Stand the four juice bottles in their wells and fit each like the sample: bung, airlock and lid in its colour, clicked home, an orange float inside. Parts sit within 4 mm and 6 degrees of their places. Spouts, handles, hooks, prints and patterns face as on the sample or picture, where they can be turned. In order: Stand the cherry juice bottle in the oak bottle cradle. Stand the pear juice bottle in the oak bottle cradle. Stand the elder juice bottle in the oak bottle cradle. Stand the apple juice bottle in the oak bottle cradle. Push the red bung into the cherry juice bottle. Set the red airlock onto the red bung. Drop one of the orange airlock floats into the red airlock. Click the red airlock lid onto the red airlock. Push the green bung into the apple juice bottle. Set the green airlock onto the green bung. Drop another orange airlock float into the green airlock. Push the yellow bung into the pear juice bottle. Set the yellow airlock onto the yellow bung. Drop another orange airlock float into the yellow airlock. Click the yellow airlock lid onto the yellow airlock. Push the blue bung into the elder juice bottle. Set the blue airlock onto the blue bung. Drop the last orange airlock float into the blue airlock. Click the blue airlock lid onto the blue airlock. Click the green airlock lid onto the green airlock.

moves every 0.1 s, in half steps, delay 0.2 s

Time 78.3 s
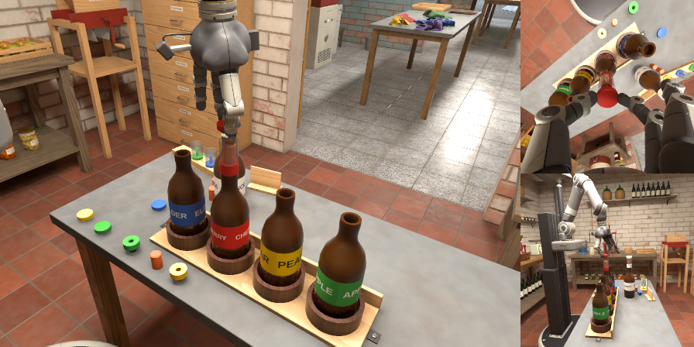C531 R485567406505600505469497595032t500472675i530598675m500527677r470598676e406433399

hold
R500500500
hold
hold
R500508500
R500518500
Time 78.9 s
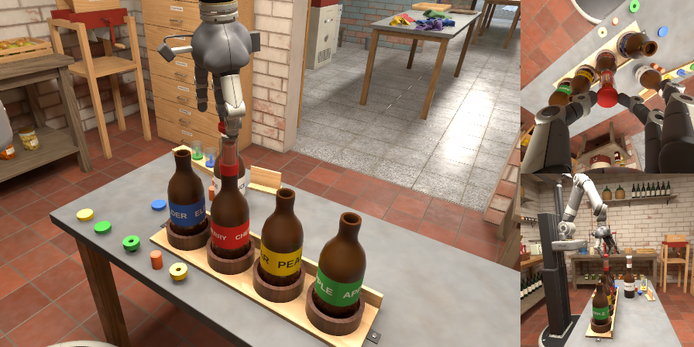C531 R485567406506600505469497595032t500472675i530598675m500527677r470598676e407434399

R500520500
R498518501
R500516500
R500516500
R500520500
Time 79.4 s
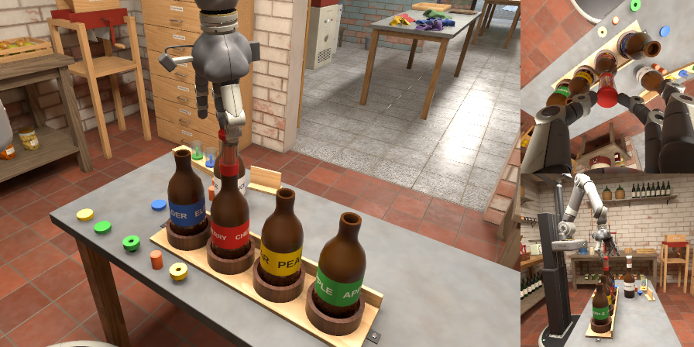C531 R485571406506600505469497595032t500472675i530598675m500527677r470598676e409435401

R499524498
R500532500
R500536500
hold
hold
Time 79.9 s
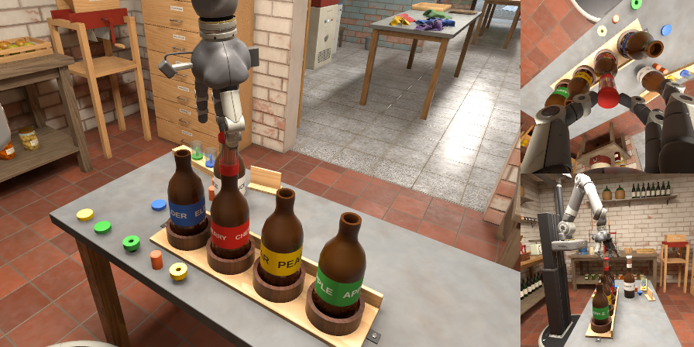C531 R485573406507600506469496595032t500473674i530598675m500528676r470598676e411436401

R501520502
R501508502t500522492m500462485
R500502500t500508498m500486497
R500496500t500500499m500500501
Rt500499499m500502500
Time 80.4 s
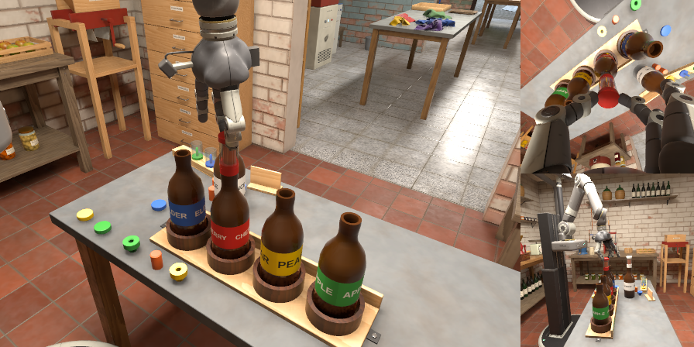C531 R485573406506600506469496595032t500473674i530598675m500528676r470598676e410436401

Rt500498499m500503499
R500488500t500497499m500503499
R500474500t500490501i500513492m500507500r500513492
R498472501t500490502i500516490m500506501r500519487
R491480501i500516490r500519487
